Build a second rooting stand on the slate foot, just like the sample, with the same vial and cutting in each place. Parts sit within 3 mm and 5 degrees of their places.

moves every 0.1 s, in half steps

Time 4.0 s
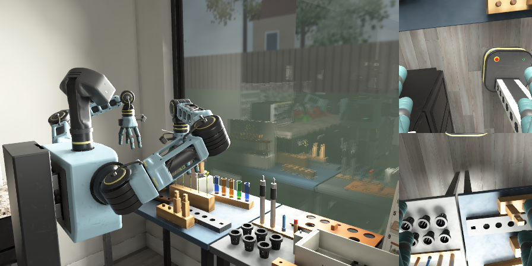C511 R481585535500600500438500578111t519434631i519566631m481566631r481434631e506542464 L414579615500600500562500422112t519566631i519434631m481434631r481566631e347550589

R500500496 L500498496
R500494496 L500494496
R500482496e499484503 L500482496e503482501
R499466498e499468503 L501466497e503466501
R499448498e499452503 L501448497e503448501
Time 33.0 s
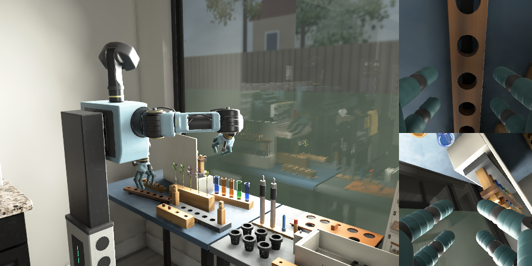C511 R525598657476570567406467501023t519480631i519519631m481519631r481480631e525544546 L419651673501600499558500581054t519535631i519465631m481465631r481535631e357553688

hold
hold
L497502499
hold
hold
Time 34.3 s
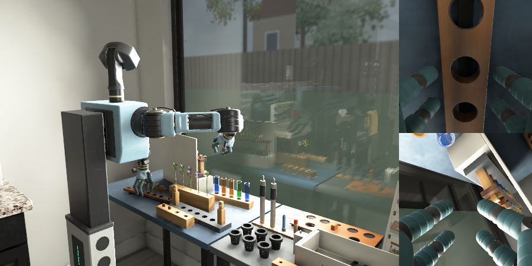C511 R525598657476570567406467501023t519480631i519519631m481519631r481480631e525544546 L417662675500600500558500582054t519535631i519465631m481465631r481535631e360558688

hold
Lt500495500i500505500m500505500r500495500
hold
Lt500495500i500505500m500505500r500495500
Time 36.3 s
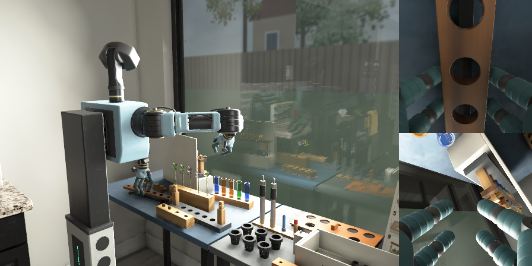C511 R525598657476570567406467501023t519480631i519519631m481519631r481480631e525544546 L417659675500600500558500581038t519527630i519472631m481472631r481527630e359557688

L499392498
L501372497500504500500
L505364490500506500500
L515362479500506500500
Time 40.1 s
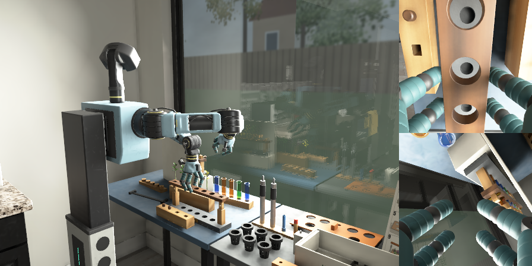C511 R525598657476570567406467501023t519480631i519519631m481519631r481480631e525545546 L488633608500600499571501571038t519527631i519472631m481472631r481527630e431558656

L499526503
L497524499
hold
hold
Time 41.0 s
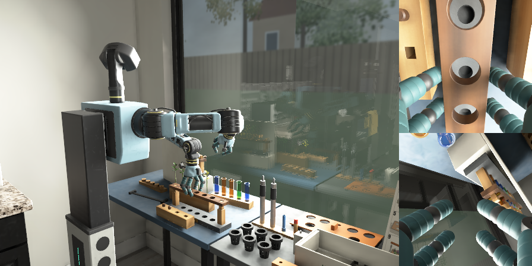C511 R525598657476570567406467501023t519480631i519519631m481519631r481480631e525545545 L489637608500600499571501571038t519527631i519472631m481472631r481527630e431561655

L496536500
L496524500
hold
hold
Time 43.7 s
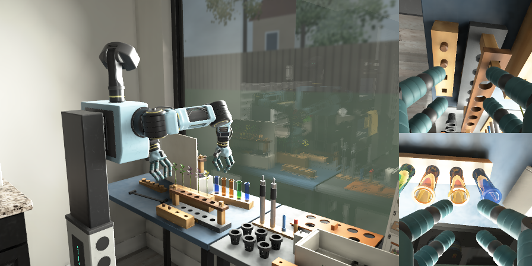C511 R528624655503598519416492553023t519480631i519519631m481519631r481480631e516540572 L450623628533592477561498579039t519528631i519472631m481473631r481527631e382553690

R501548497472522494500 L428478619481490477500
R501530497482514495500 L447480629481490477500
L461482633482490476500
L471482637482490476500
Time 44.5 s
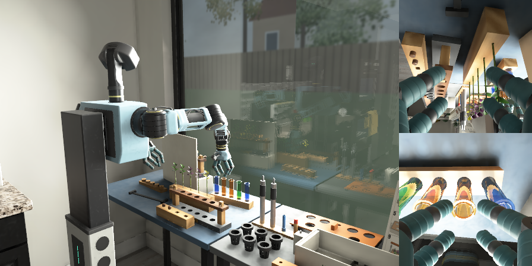C511 R529630655506599508420500560023t519480631i519519631m481519631r481480631e511545580 L438619666555576465553500585039t519528631i519472631m481473631r481527631e337549680

L495504522496496493500
hold
L499500498
hold
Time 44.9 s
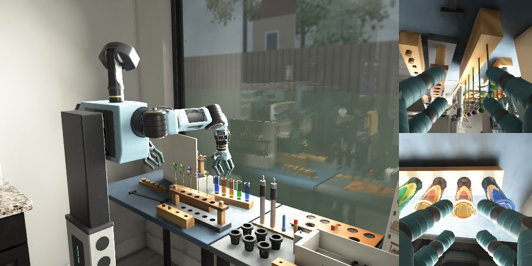C511 R529630655506599508420500560023t519480631i519519631m481519631r481480631e511545580 L438619668557574465552500585039t519528631i519472631m481473631r481527631e336549680

hold
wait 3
R500498493 L502498492
hold
hold
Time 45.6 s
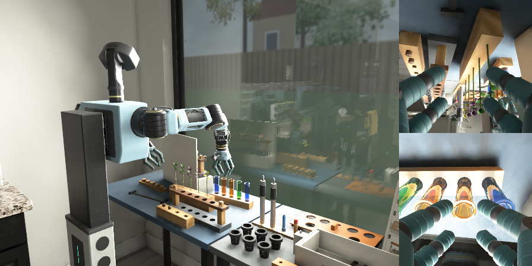C511 R529629654506599508420500560023t519480631i519519631m481519631r481480631e512545580 L438619668557574465552500585039t519528631i519472631m481473631r481527631e336549680

L501498494
hold
hold
hold
R502512496
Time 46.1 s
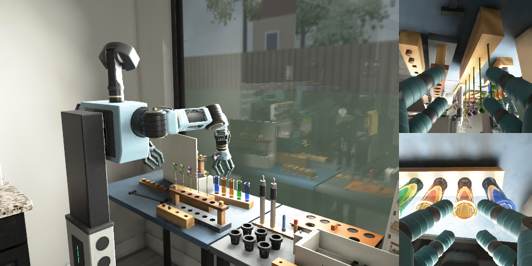C511 R529629654506599508420500560023t519480631i519519631m481519631r481480631e512545580 L438619667557574465552500585039t519528631i519472631m481473631r481527631e336549680

R502526496
R502544496
R501550497
R501540497
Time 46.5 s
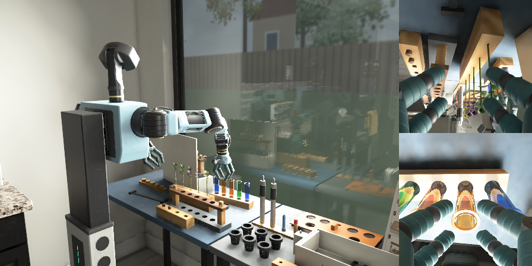C511 R529636654506599508420500560023t519480631i519519631m481519631r481480631e511549581 L438619667557574465552500585039t519528631i519472631m481473631r481527631e336549680

R500524496
hold
Rt500506500i500495500m500495500r500506500
hold
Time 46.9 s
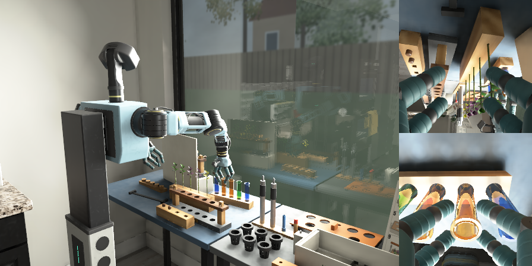C511 R529638654506599508420500560018t519483632i519518631m481517631r481483631e510551582 L438619667557574465552500585039t519528631i519472631m481473631r481527631e336549680

Rt500506500i500495500m500495500r500506500
Rt500506500i500495500m500495500r500506500
Rt500506500i500495500m500495500r500506500
Rt500506500i500495500m500495500r500506500
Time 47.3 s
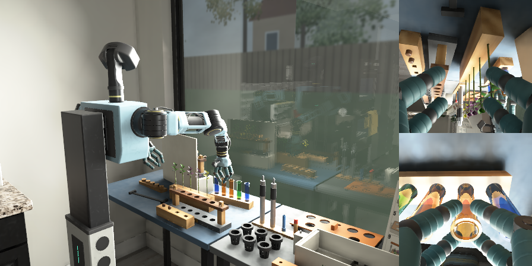C511 R529638654506599508420500560005t519491632i519512631m481512631r481490631e510551582 L438619667557574465552500585039t519528631i519472631m481473631r481527631e336549680

Rt500506500i500495500m500495500r500506500
Ri500495500m500495500r500506500
Ri500495500m500499500
Rt500503498i500497498m500497498r500504498
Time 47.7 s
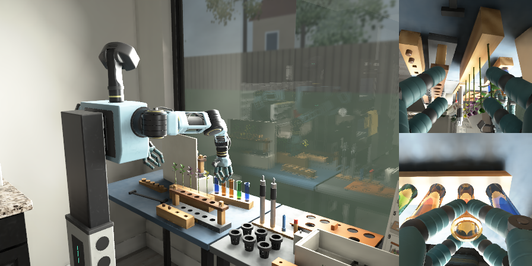C511 R529638654506599508420500560000t519494632i519509632m481509632r481494632e510551581 L438619667557574465552500585039t519528631i519472631m481473631r481527631e336549680

Rt500506497i500493496m500492496r500508496
Rt500509495i500488494m500487494r500512493
Rt500509496i500487494m500486494r500513493
hold
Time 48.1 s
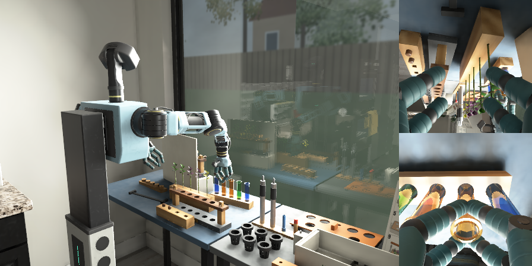C511 R529638654506599508420500560000t519496631i519508631m481505630r481497630e510551581 L438619667557574465552500585039t519528631i519472631m481473631r481527631e336549680

hold
R501480497m500490495r500510495
R501462497e504476500
R501446497e507464496
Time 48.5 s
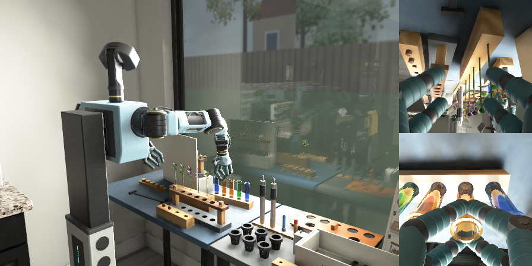C511 R529635654506599508420500560000t519496631i519508631m481505630r481497630e510549581 L438619667557574465552500585039t519528631i519472631m481473631r481527631e336549680

R498436497e509460492
R500412496e510448489
R499390498498502501500e506440487
R500368496e505430485
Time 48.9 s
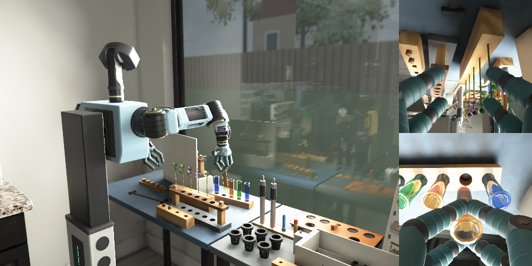C511 R529621654506599508421500561000t519496631i519508631m481505630r481498630e512541579 L438619667557574465552500585039t519528631i519472631m481473631r481527631e336549680

R494356494497504502500
R483350487498504504500
R469352477498506504500
R446364463496506505500e500422460
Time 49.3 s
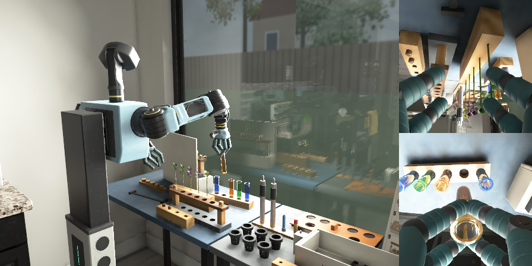C511 R526598653505600507422500563000t519496631i519508631m481505630r481497630e513529575 L438619667557574465552500585039t519528631i519472631m481473631r481527631e336549680

R426378450e500422455
R405402437495504503500e499426446
R390422428495504503500e500436443
R381438421495504503500e496444446
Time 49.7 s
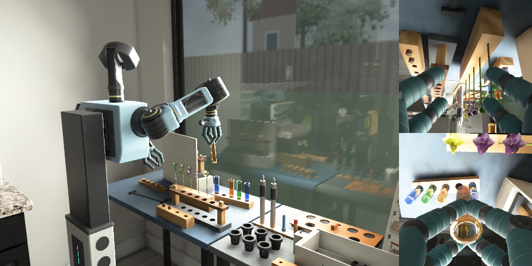C511 R512583643504600506424500565000t519496631i519508631m481506630r481497630e513517566 L438619667557574465552500585039t519528631i519472631m481473631r481527631e336549680

R376448420495504503500e493450448
R374454417495504503500e492454453
R374462417496506505500e489458460
R375486418494506506500e489468471
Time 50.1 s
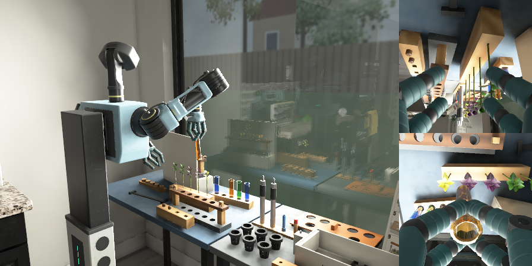C511 R492576631504600504425500567000t519496631i519508631m481506630r481497630e512508557 L438619667557574465552500585039t519528631i519472631m481473631r481527631e336549680

R381518421494506506500e490480485
R403564436494506506500e496498505
R430602452494506506500e503516527
R458632472e506534543
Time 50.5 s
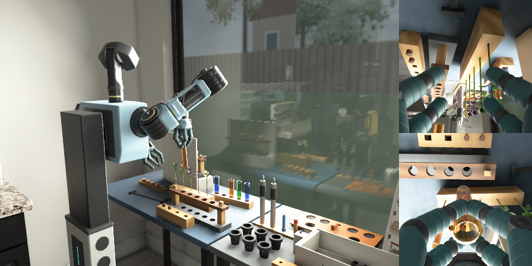C511 R477586622502600502428500569000t519496631i519508631m481506630r481497630e511506556 L438619667557574465552500585039t519528631i519472631m481473631r481527631e336549680

R480642484496504505500e510546553
R492632491498504504500e508546550
R496610493
R497574492
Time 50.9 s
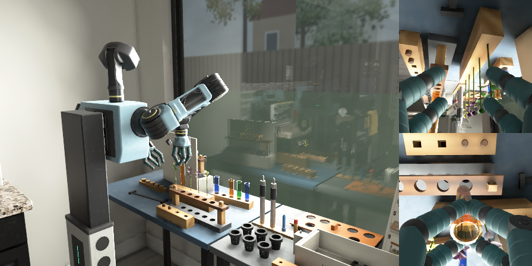C511 R476605621500600500429500571000t519496631i519508631m481506630r481497630e512513564 L438619668557574465552500585039t519528631i519472631m481473631r481527631e336549680

hold
hold
hold
hold
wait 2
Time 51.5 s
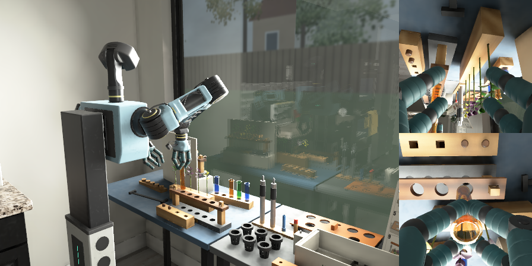C511 R475610621500600500429500571000t519496631i519508631m481506630r481497630e512515566 L438619667557574465552500585039t519528631i519472631m481473631r481527631e336549680

R500502500502500503500
R500506500504500507500
R500508500
R502508499
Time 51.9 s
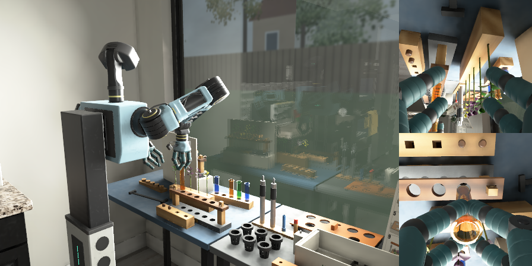C511 R475611621497600501429497571000t519496631i519508631m481506630r481497630e513516565 L438619667557574465552500585039t519528631i519472631m481473631r481527631e336549680

R499506498
hold
hold
hold
hold
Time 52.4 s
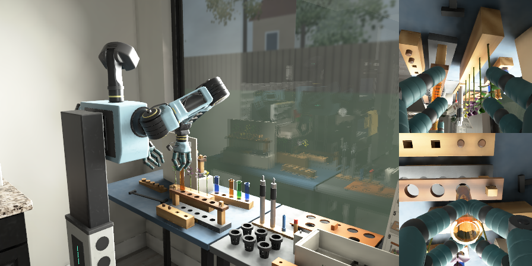C511 R475611621497600502429497571000t519496631i519508631m481506630r481497630e514517566 L438619667557574465552500585039t519528631i519472631m481473631r481527631e336549680

R501500497
R501504497
R501512497
R500522496
R500536496
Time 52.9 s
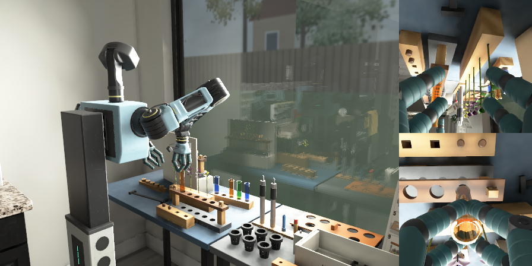C511 R475614621497600502429497571000t519496631i519508631m481506630r481497630e514518566 L438619667557574465552500585039t519528631i519472631m481473631r481527631e336549680

R501552497
R501566497
R501576497503500501500
R501576494e511556517
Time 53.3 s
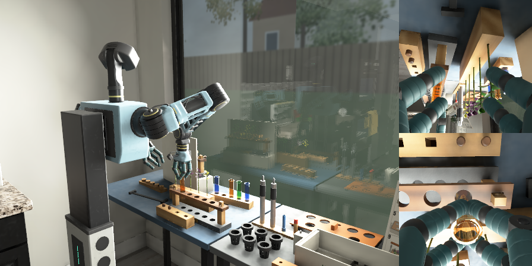C511 R475624621497600502429496571000t519496631i519508631m481506630r481497630e514523570 L438619667557574465552500585039t519528631i519472631m481473631r481527631e336549680

R500568496e514564510
R498546494e512552504
hold
hold
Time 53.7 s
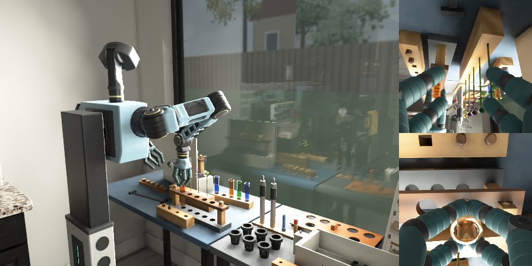C511 R475632621496600502429496571000t519496631i519508631m481506630r481497630e516531571 L438619667557574465552500585039t519528631i519472631m481473631r481527631e336549680

hold
hold
R502508499 Le500510500
R502518499
R502524499
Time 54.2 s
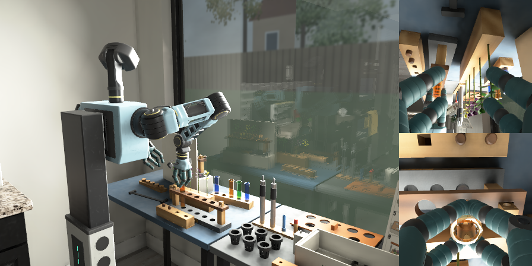C511 R475633621496600502429496571000t519496631i519508631m481506630r481497630e516533571 L438619667557574465552500585039t519528631i519472631m481473631r481527631e336550680

R501524497e502526503
R501526497e508534497
R500526496e506538498
R501520497e507528496
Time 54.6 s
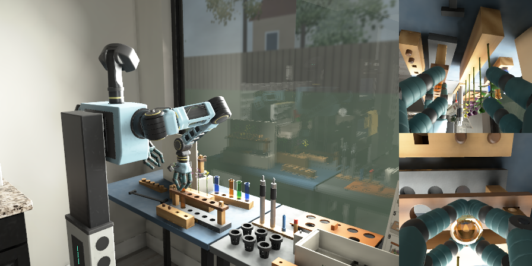C511 R475637621496600502429496571000t519496631i519508631m481506630r481497630e517537571 L438619667557574465552500585039t519528631i519472631m481473631r481527631e336550679

hold
hold
hold
hold
Rt499506497i500489495m500491495r500509495
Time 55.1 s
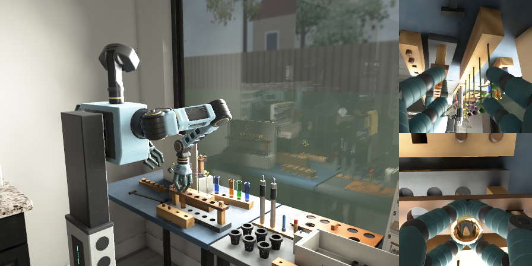C511 R476639621496600503429496571000t519496631i519508631m481506630r481497630e517539571 L438619667557574465552500585039t519528631i519472631m481473631r481527631e336550679

Rt499498499i500497498m500499498r500500498
Rt500490500i500506500m500507500r500490500
Rt500488500i500509500m500510501r500488501
Rt500490501r500489501
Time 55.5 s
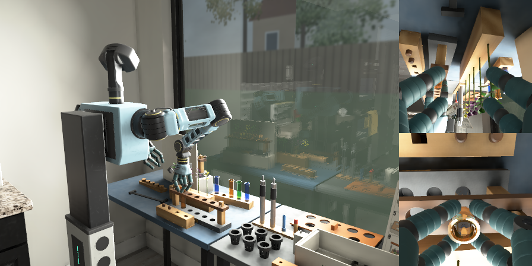C511 R476639621496600503429496571007t519488630i519512630m481511630r481490630e517539571 L438619667557574465552500585039t519528631i519472631m481473631r481527631e336550679

Ri500505501
hold
Rr500499500
R501488497t500496500i500503500m500503500r500497500
R501468497m500503500
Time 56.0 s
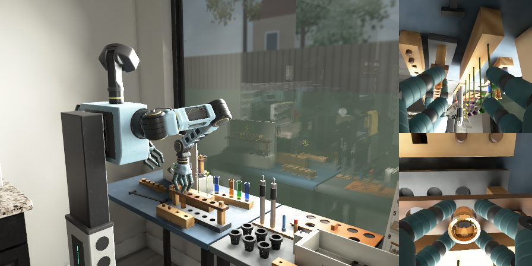C511 R476638621496600502429496571018t519482631i519517631m481517631r481483631e517539571 L438619667557574465552500585039t519528631i519472631m481473631r481527631e336550679

R501438497
R501410497501498497500
R510388501501496497500t500501500m500501500e504438465
R526376507502494496500t500501500e502436458
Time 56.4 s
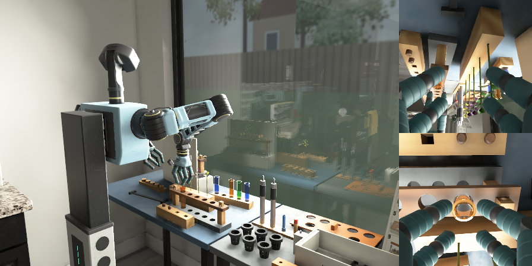C511 R476626621497600503429496570023t519480631i519519631m481519631r481481631e518532567 L438619667557574465552500585039t519528631i519472631m481473631r481527631e336550679

R551382517501494494500
R578402529501494494500
R603432539501494494500
R620464547502494496500
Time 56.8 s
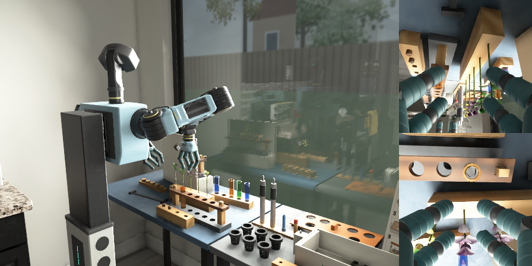C511 R486610626500600504426497568022t519481631i519519631m481520631r481481631e519526560 L438619667557574465552500585039t519528631i519472631m481473631r481527631e336550680

R631488550502494496500e505512497
R635502552502494496500
R635510552503494493500
R635512552
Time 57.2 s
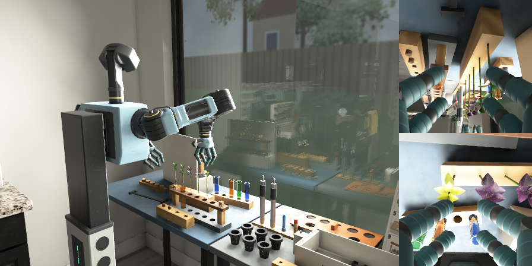C511 R507609634501600505424497565022t519481631i519519631m481520631r481481631e520529560 L438619667557574465552500585039t519528631i519472631m481473631r481527631e336550680

R634518550503494493500
R634526550503494493500
R622546546505494492500e487550551
R604574541505494492500
